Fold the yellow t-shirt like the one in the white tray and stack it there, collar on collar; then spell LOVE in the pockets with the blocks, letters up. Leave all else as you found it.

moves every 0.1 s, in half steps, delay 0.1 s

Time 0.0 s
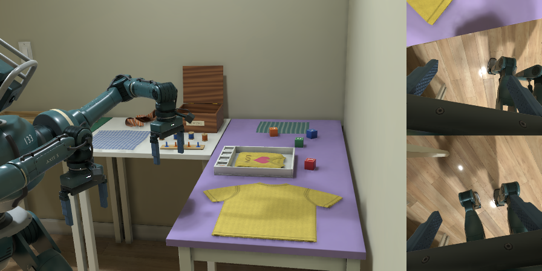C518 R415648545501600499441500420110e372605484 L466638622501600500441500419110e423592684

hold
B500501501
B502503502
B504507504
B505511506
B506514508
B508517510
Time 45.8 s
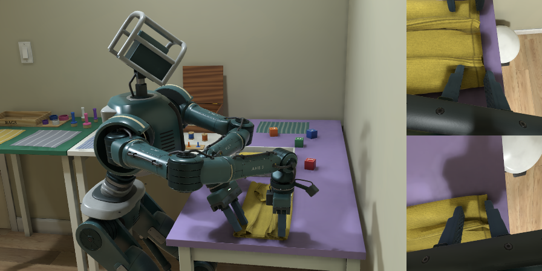C518 R549676560500600500480500402034e484612524 L521675567544587476451500413033e526628649

R500500500
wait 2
R500502500 L501502498
R500506500 L502504497
R500508500 L501506498
R500506500 L503506499
R500506500 L503504499
R500506500500500500497 L503504499
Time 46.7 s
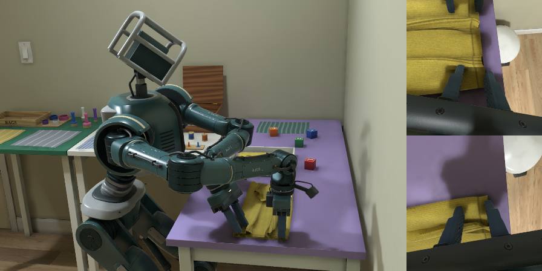C518 R549677560500600500480500402034e484613524 L522676566544587475450500413033e526629649

R500506500500500500509 L503506499
R500506500 L504506498
R500508500
L501504498
L501506498
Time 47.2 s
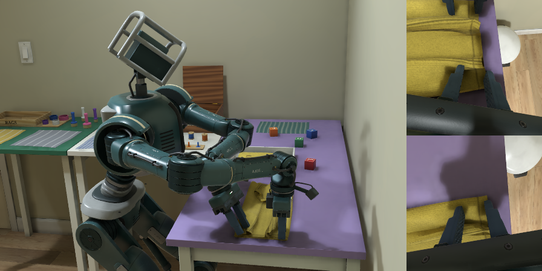C518 R549678560500600500480500402033e484613524 L523677566544587475451500413033e526629649

L504506498
hold
R500508500 L501504498
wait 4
L503506499
hold
hold
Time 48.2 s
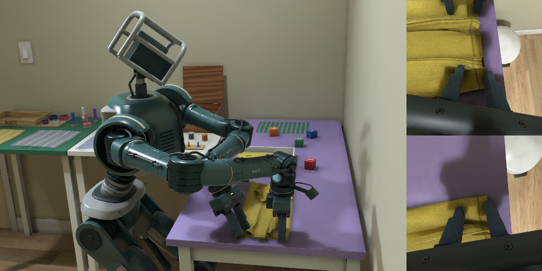C518 R549678560500600499479500402033e484614524 L523678566544586475450500413033e526630649

R499506502
R501506503500500500495 L503506502500500500495
R500508504 L505506503
R500508504502500501490 L507506504500500500490
R500508504
R500508504500500500495 L504506505502500501496
R500508504
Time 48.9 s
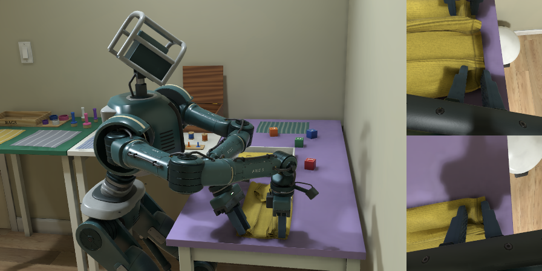C518 R549678561500600500479500402023e484614524 L524678566544586475450500413022e526630649

R501506503500500500494 L504508505502500501495
R500506504 L504508505
R500508504502500501496 L504506505500500500495
R500508504 L506508506
R501508503499500502497 L504508505502500501497
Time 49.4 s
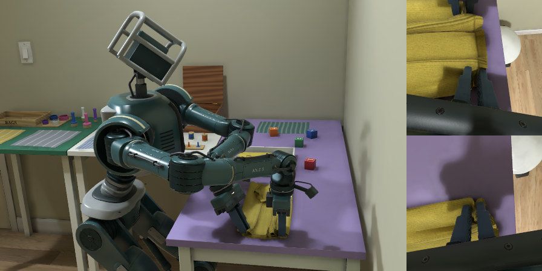C518 R549678562501600500480500402010e485614525 L524678567544586474450500413010e527630651

R500508504 L504508505
L505508503
R499506502
hold
R499508502
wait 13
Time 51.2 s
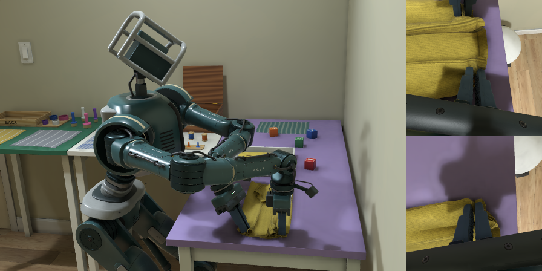C518 R550678563500600499480499402006e485614525 L525678568543586475450500413006e527630651

hold
L503508502502500501490
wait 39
R501500503 L504500505500498500500
R501492506 L503492507
R501484506500500500495 L503486507
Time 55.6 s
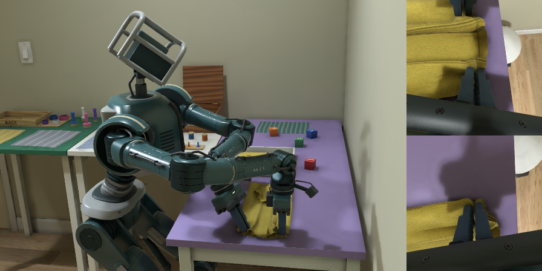C518 R550678563500600499480499402005e485614525 L525678568543587475450500413005e528630651

R500480507 L503480507498500499500
R502478508 L503476507
R504476509 L502476508497500501500
R504474509 L501476510
R503474511 L504474512
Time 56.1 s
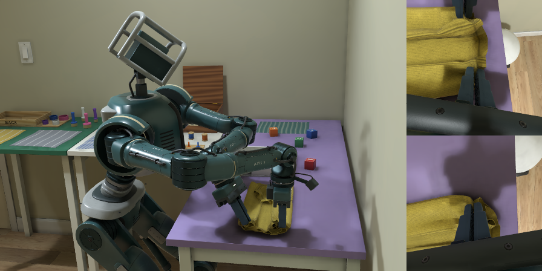C518 R550672565500600499480499402003e486611526 L525672570543586474451498413005e529628653

R503474511 L503474514498500499500
R503472514 L503472514497500501500
R505470518 L504472517497500501500
R504472519497500501500 L504472519
R503472521 L505472522497500501500
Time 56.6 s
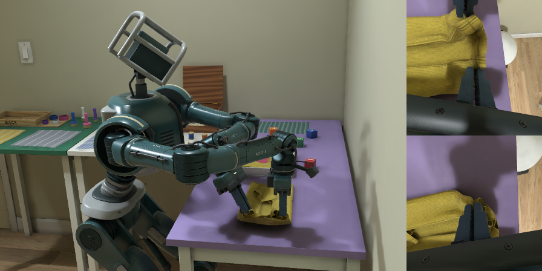C518 R551665569500600499480499402003e488608528 L526665574543586472451496413005e532625657

R505470522 L507472523e514486523
R507470526 L506470525497500501500e514480523
R507472526 L506470528497500501500
R508472529e515476521 L507472530
R507474530498500499500e517478522 L507474530497500501500
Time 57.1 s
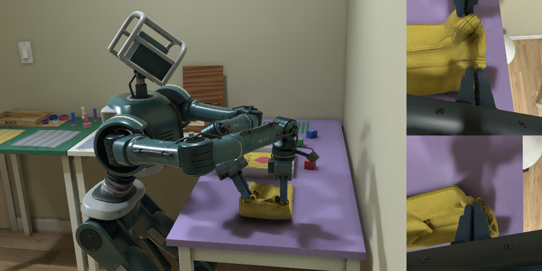C518 R552657575500600498480498402003e492605532 L528656580543585469451494413005e536622664

R508474533 L508476533
R508476536 L508476536497500501500
R509478539 L507478538497500501500
R509480539499500502500 L509480539497500501500
R509482539 L511482540496500500500
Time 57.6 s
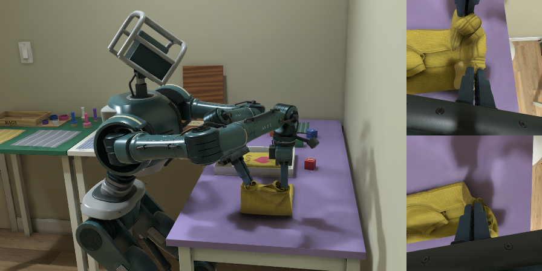C518 R554650585500600497480498402003e496600539 L529650590542584467451491414005e539620673

R509484541498500499500 L509484541
R510486544 L508488543497500501500
R510490544 L510490544
R510494544 L510492544497500501500
R510494544e518490539 L510496544497500501500
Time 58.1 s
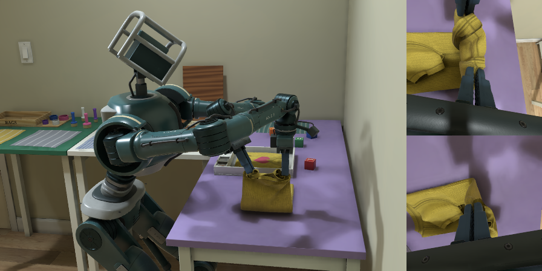C518 R557645596500600496480496402003e502598548 L532645602542583464450488414005e542620685

R510498544497500501500 L510498544497500501500
R510500544 L510500544497498501500
R510504544 L510504544497498501500
R510506544 L510506544496500500500e496508559
R510508544 L510510544e493506560
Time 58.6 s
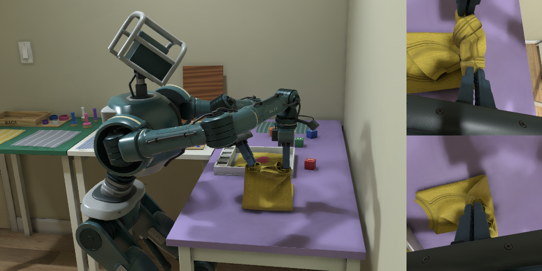C518 R560645609500600495480495402003e506597559 L534645614542582462451486414005e542622699

R508512543 L509512541497500501500
R509516541498500499500 L508514540
R511518540 L508516540497500501500
R509518539 L509518539497500501500
R508520536 L508520536497500501500
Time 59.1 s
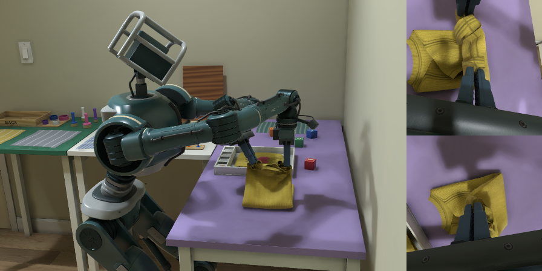C518 R562648620500600494480494402003e510599570 L537648626542581460451483415005e539625715

R508522533 L508522533496500500500
R506524532 L508524533
R507524530498500499500 L507524530497500501500
R505524529 L506524528496500502500
R505526527 L506526525
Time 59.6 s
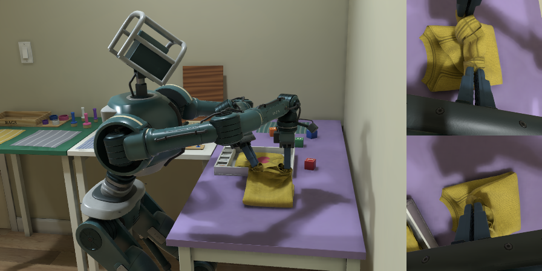C518 R565655630500600494480494402003e512604581 L539655636542580457451480415005e532630731

R507528523 L504528524497500501500
R506526520499500502500 L505528522
R503526521 L504526519497500501500
R503526518498500499500e500506523 L504526517497500501500
R504526517 L502526515497500501500
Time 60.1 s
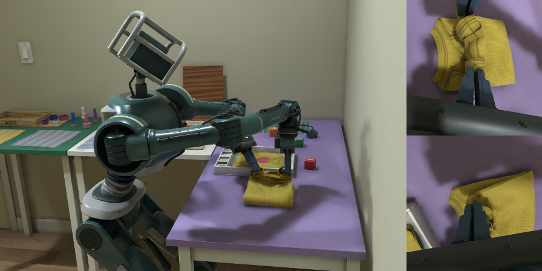C518 R566662636499600493480493402003e512607588 L540662642542579455451478416005e526633739

R503524514 L503524514
R503524511 L501524513497500501500
R503524511 L503522511
R501522510 L501522510498500499500
R502520508 L503520507498500499500
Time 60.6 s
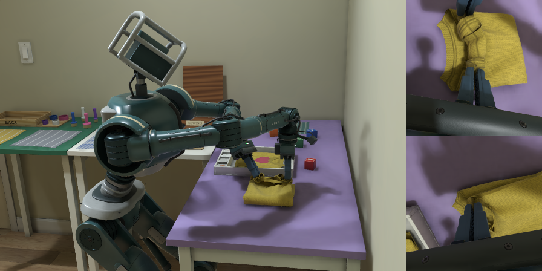C518 R567669640500600492480493402003e512611592 L541669646542578453451476416005e521635745

R502520508 L501520506497500501500e489498510
R501518506 L501518506
R501514503 L501514506
R501508503499500502500 L501510503
hold
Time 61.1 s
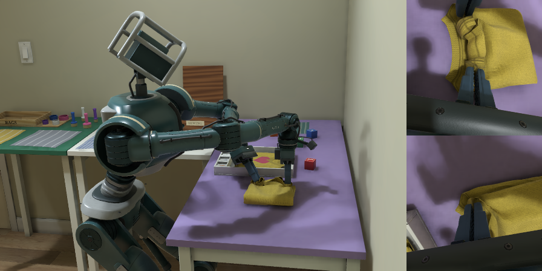C518 R567674642500600492480493402003e512614595 L541674647542577452451475416005e518635748

R500502500
hold
hold
hold
hold
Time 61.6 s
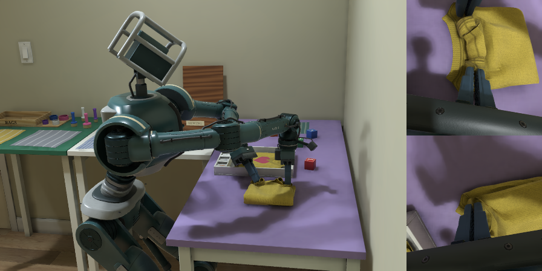C518 R567674642499600492480492402003e512614596 L541674647542577452451475416005e518635748

hold
R500500500500500500510 L500500500500500500510
R500500500500500500508 L502500501500500500506
R501500503
R501498503501500498505 L502500501503500499505
L500498500
R501498498500500500509 L500498500502500501508
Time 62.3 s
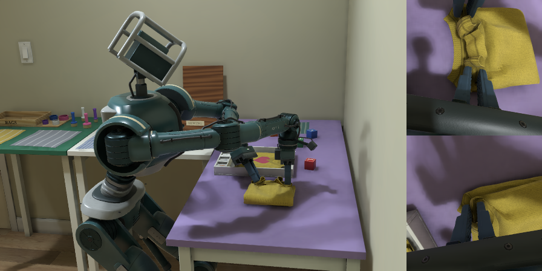C518 R567674642500600492480492402014e512614596 L542674648542578453451475416015e518635748

R502498501500500500500 L501498503
R501498503 L501496503501500498500
R501496503501500498500 L501494503504500498500
R501492503503500499503 L501492503504500500503
R502484501504500500500 L501486506503500499500
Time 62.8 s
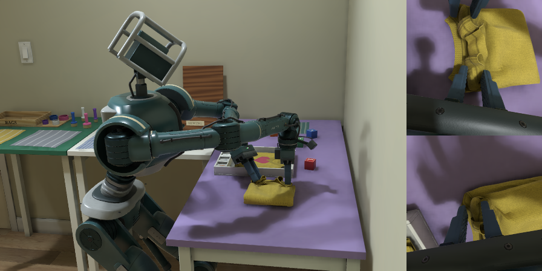C518 R567673643501600493480493402026e512613595 L542673648542579455451478416026e519634748

R503476502504500500500 L499480509504498498500
R502470504504500500500 L498474511506498499500
R503466502504500500503 L501470510504498500503
R503466502504500500500 L503470511504498500500
R502470501504500500500 L501472513506498499500
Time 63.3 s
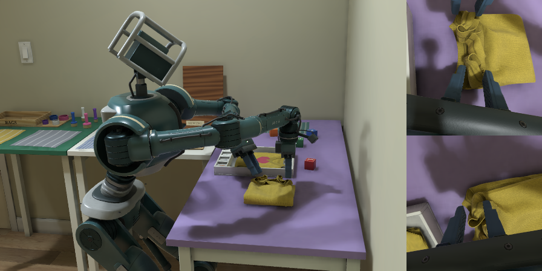C518 R568666643500600497480497402029e512611595 L542667650543580458452481414029e520632748

R500478500503500499500 L503474511506498499500
R500484496502500497504 L504480509504498500504
R497490486 L502486508506498501500
R491492473500500496503e503484454 L500490507507496500504
R487494457499500494500e500480436 L500492507507496500500
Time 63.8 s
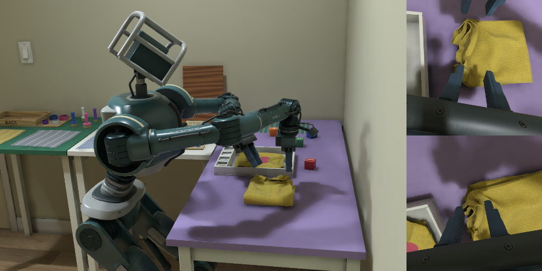C518 R568661642502600499480500402033e512608591 L542661653544582463454485412033e521628747

R483494444499500494500 L500492507509496501504
R481494436499500494500 L501494506509496501500
R478494430499500494505 L502496504509496501503
R475494427499500494500 L504496505509496501500
R475496427499500494500e474486417 L502496504507496500500
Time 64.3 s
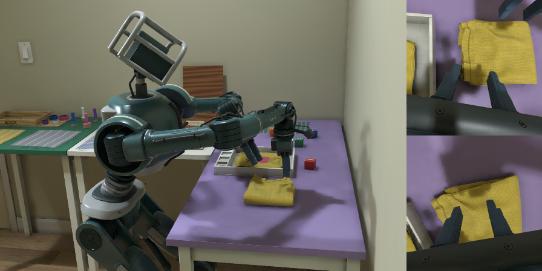C518 R562659625508600498480500402041e509603565 L542659655545585472458492410044e525627743

R474498429499500494500 L503498502508496503500
R474498436499500494505 L506500499509494508500
R476498447499500494500 L514500492509494513500
R479498458497500493500 L522500488507494516503
R477500473496500491500 L531500481505492518500
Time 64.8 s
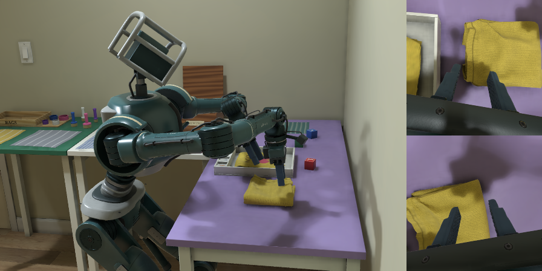C518 R556658608514599498480501402046e503601550 L544658655541589480462496408044e529626738

R474500486497500489500 L538500477508492517500
R468500491497500486500 L543500473508492517500e527490453
R461500494496500483500 L544500471507492516500
R455500496496500483500e478482475 L544500468507492516500
R452502498498500485500 L542500467507492516500
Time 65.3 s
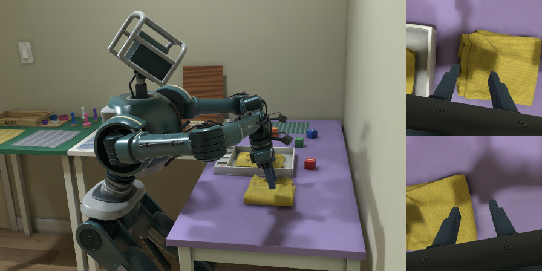C518 R548658604527596495480500402046e498600541 L555658648526596488470497405047e535625727

R452500501496500483500 L537500467507494516500
R454500502495500485500 L533500466507494516500
R460502501497500486500 L526500469507492516500
R467502500497500486500 L516500470506492513500
R476500501497500486500 L508500472505496510500e508488460
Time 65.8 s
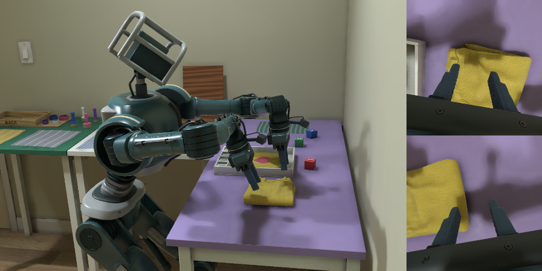C518 R535658604541591492480500402046e494597537 L565658639511599496477498403047e541623711

R485500502497500486500 L500500474504498509500e507480467
R493502503 L497500475e505478473
R498504503 L494502472
R500504507500500500500 L492504471499500502500
R501502510 L493504470501500503500
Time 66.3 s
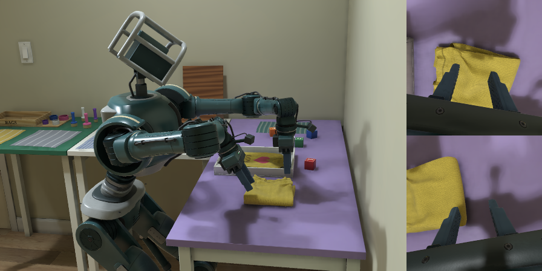C518 R531659605549587490480500402046e494596537 L565658632504600499479500402047e542619702

R501502513 L494504468
R503504514 L494504468
R502504515 L494504468499498502500
R504504517 L492504467501500503500
R503504518 L492504467
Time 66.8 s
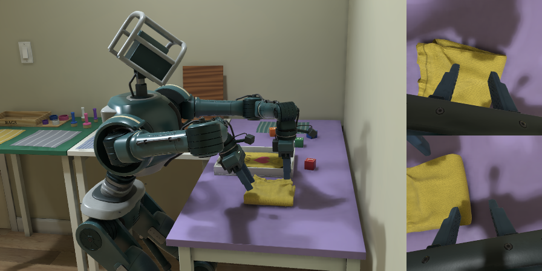C518 R532660608549586490480500402046e497597541 L563660623502600499480500402047e543620694

R503504518 L492504467
R504504519 L491504469499500502500
R504504519 L493504470
R503504521e512496522 L494506468
R503504518 L495504471502500501500
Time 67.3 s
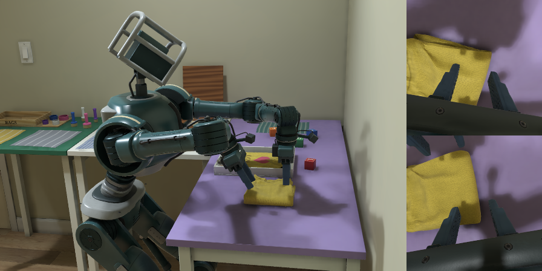C518 R533661613549587490480500402046e500598546 L561661614501600499479500402047e542620685

L496502483
R501502503
hold
hold
R500502500 L500506500
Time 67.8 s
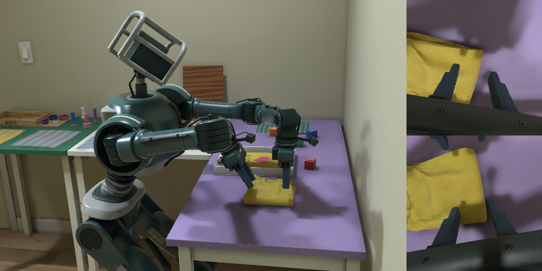C518 R533662616549586490480500402046e502597548 L560661610500600500479500402047e541620681

R498508499 L501510498
R498512499 L503514499
R500512500 L501516498
R500514500 L500518500
R498518499500500500503 L500520500497500501500
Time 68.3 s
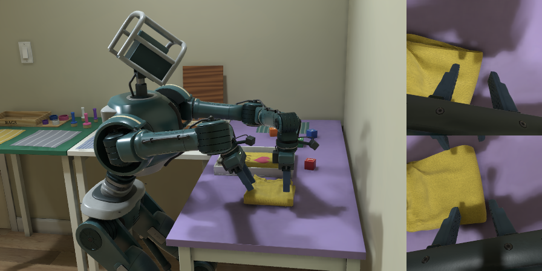C518 R533664616549586490480500402046e502598548 L561665610500600500479500402047e541621681

R497518501 L503520499
R497518501 L501520498
R498518499 L498520499
R500518500500502500500 L500520500e501502498
R499518502 L500518500
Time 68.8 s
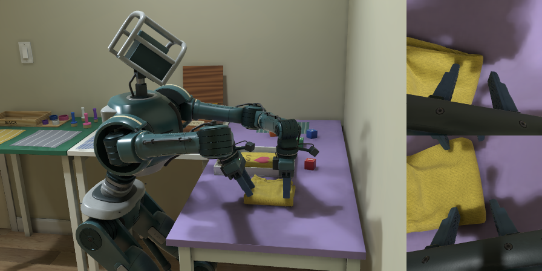C518 R533669615549586490480500402049e503601549 L561670610500600499479499402047e541624681

R497518501 L500516500
R498514499 L500516500
R500512500 L501514498
R500512500 L500510500
R498510499 L500508500
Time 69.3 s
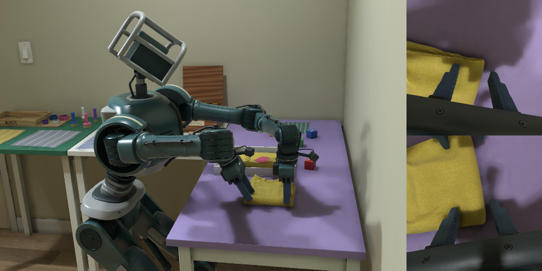C518 R533674616549586489479500402049e504605550 L561675610500600499479499402047e541626682

hold
hold
R500500500
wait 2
R502502501 L500504500
R502504501 L500506500
R503504499 L500508500
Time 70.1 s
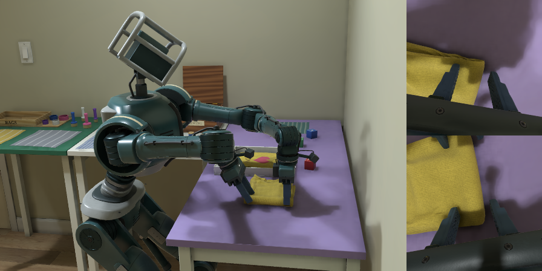C518 R533674616549586489479500402049e504605550 L561676610500600499480499402047e541626682

R503504499 L500506500
R503506499 L500506500
R503506499 L500508500
R503504499
R503504499 L500504500
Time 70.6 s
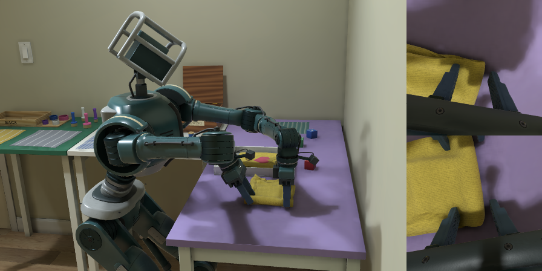C518 R533676616549586490479500402049e504606550 L561677610500600499480499402047e541627682

L500504500
R501504498 L500506500
hold
R503504499
L500506500
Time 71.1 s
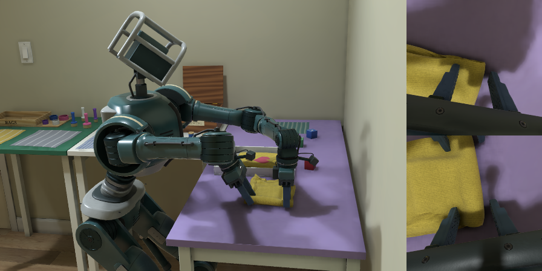C518 R533676615549586490479500402049e504606550 L561678610500600499479499402047e541628682

hold
R501504498 L500506500
R501506498
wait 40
L500508500
R502506501 L501508503
R503506502499500502494 L501508506500498500495
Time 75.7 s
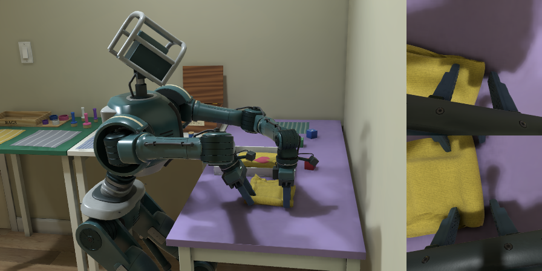C518 R534676615549586490479500402049e504607549 L561678610500600499479499402047e541628681

R502506504
R502506504500500500492 L501508506499500502492
R502506504 L501506506
R501506503499500502494 L501508503499500502494
R501506503 L500508504
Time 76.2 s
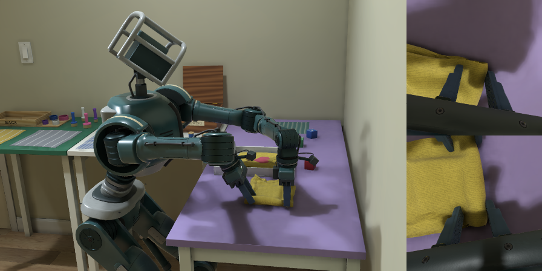C518 R534676617550586491480501402037e504607550 L561678611500600499480499402036e541628683

R501506503499500502494 L501508506499500502493
R502506504 L501508506
R502506504499500502494 L500508504500500500494
R501506503 L501508506
R501508503499500502493 L502508504499500502494
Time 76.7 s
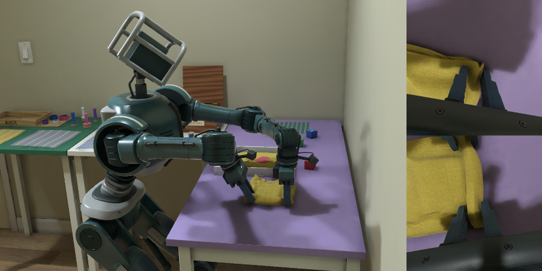C518 R535676618549586491480501402022e505607551 L561678612500600499480499402021e541628684

R502508504 L502508504
R502506504499500502493 L501508506500500500493
R500506504 L501508506
R500508504499500502494 L503508507502500501496
R501508506 L503508507
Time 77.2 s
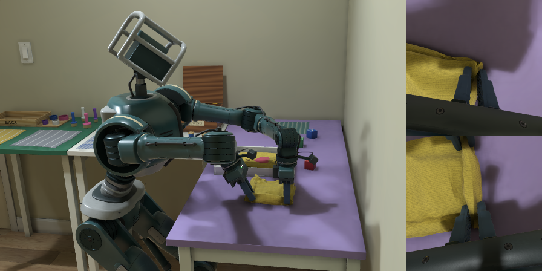C518 R535676619549586490480500402013e505607552 L561678613500600499480499402011e541628685

R501508506500500500495 L503508507
R500506504500500500495 L503508507
R499506502499500502495
R501508503
hold
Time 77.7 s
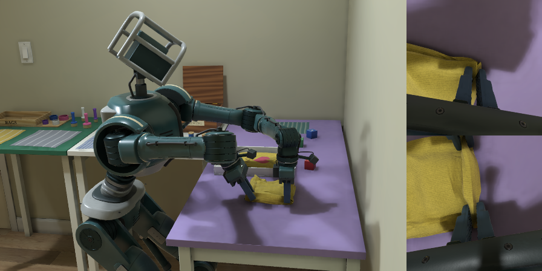C518 R535676619550586489479500402010e506608554 L562678613500600499480499402009e541628685

hold
R499506502
hold
R499508502
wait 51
R501504503 L503504507
R500500504 L502498508
R500496507 L502496508
